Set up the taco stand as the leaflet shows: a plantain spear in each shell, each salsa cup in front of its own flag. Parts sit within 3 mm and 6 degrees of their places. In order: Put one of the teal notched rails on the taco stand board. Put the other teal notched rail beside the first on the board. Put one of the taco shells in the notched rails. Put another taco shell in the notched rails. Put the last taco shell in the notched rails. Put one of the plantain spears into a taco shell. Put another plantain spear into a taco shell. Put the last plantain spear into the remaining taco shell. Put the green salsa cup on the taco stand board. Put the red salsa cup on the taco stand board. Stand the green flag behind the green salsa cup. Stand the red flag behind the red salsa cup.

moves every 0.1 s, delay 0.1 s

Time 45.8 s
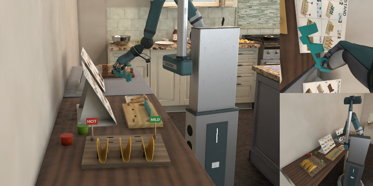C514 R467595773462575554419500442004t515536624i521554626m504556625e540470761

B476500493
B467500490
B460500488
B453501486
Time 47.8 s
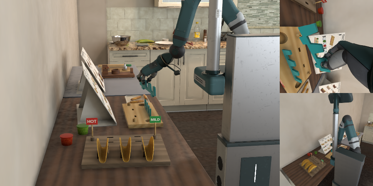C514 R505595691476575561407500463004t515536624i521554626m504556625e572470662

B481500496
B490500498
hold
hold
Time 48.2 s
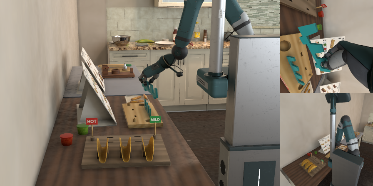C514 R507595683477575562407500464004t515536624i521554626m504556625e574470654

hold
hold
hold
hold
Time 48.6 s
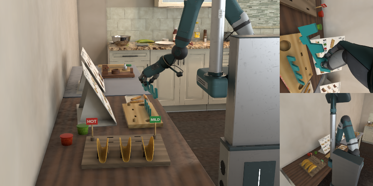C514 R507595684477575562407500464004t515536624i521554626m504556625e574470654

R497504506499501500500
R493510512499503501500
R487519522498506501500
R481525530497507501500
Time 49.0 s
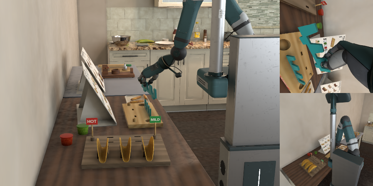C514 R505597686478576562406500467004t515536624i521554626m504556625e571472656

R479529535497508502500
R479531536497508502500
R479531536497508502500
R480531535497508502500
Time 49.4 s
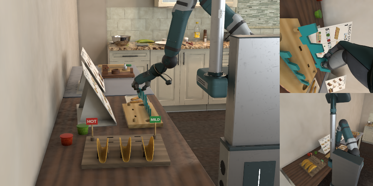C514 R497610700484578560403497478004t515536624i521554626m504556625e560484665

R483529528497506502500
R488525521498504502500
R493518512
R497512505500501501500
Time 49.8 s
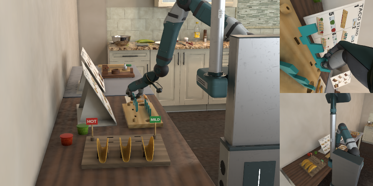C514 R489622713487580558401494487004t515536624i521554626m504556625e552497674

R500506502
R500502501
hold
hold
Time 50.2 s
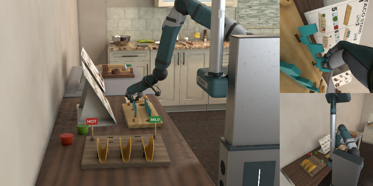C514 R489626714487580559401493488004t515536624i521554626m504556625e550500675

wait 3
R500498497
R501497495500499500500
R501498494
R500500496501499500500
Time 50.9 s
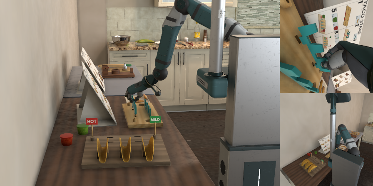C514 R489625713487580559401493488004t515536624i521554626m504556625e550500675

R500500498
hold
hold
hold
hold
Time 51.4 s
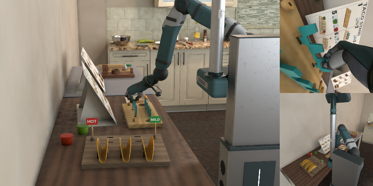C514 R489625712486580559401493486004t515536624i521554626m504556625e550500674

hold
Rt503509497i500492497m500499500
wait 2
R500503499
R501505499
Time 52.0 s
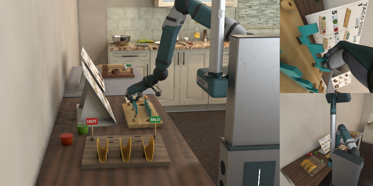C514 R489625712486580559401493486004t515536624i522554626m504557625e550500674

R501506500
R500505500
R500504500500500500500
R500503500
